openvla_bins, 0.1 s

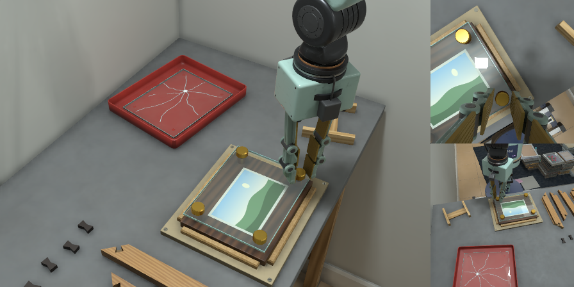R 170 48 1035, -2 74 67, 94 -22 27, 32. Camera 808, 2 -74 -68

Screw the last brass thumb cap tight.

128 128 128 128 128 128 0
